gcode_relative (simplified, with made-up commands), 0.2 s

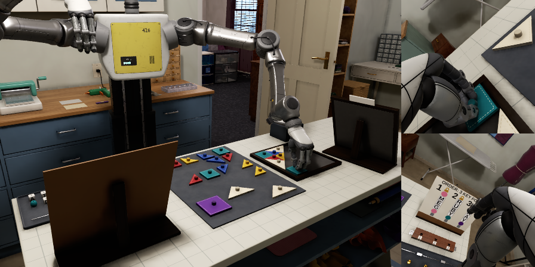R 531 -238 1318, 0 0 -100, 100 0 0, 104, tips 9 -10 133, 25 112 135, 7 113 135, -11 113 131. L 689 471 857, 0 0 -100, -100 -4 0, 6, tips 17 -40 134, 25 -64 135, 7 -61 135, -11 -46 61. Base. Camera 1603 -327 1423, -86 37 -35, 39 92 0

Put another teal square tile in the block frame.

T2 G91 G1 X0.9 Y-2.4 Z-3.4 A0.0 B0.0 C0.0 S0.0
T2 M100 (thumb) -1.0 0.0 0.0
